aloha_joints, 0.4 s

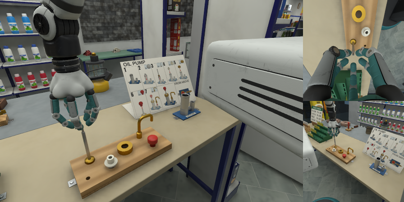R joints -49 45 98 0 37 -93, 423 419 179, -1 0 -100, -78 63 0, 29, tips 0 -23 146, 21 -7 146, 14 18 146, -14 18 146, -21 -7 146. Torso joints 864. Camera -13 351 420, 86 -30 -42, -33 -94 -1
[-0.853, 0.791, 1.706, 0.007, 0.647, -1.615, 0.19, 0.000, -0.023, 0.146, 0.021, -0.007, 0.146, 0.014, 0.018, 0.146, -0.014, 0.018, 0.146, -0.021, -0.007, 0.146, 0.864]

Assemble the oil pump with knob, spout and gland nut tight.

[-0.854, 0.865, 1.685, 0.001, 0.588, -1.608, 0.19, 0.000, -0.023, 0.146, 0.021, -0.006, 0.146, 0.014, 0.018, 0.146, -0.014, 0.018, 0.146, -0.021, -0.007, 0.146, 0.864]
